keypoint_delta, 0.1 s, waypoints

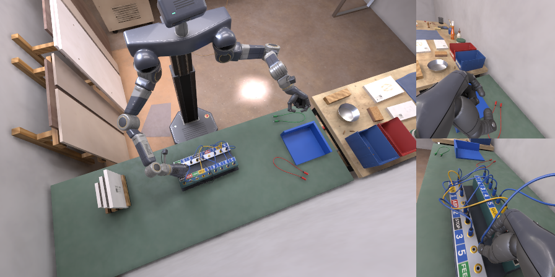R -138 1166 253, 10 92 39, 97 0 -25, 0, tips 14 37 125, 16 56 126, 6 44 72, -10 40 64, -22 39 57. L 467 854 458, 4 64 -76, -100 0 -5, 14, tips 18 -27 106, 17 -68 108, 7 -43 74, -10 -40 66, -22 -39 59. Base. Camera 2131, 1 94 35, 100 -1 0

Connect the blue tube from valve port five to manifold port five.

R493508502518493512518491512t501503499i500497499m500500500r500500500l500500500 L502500500492499500501499499t500500500i500500500m500500499l500499499 B500501500
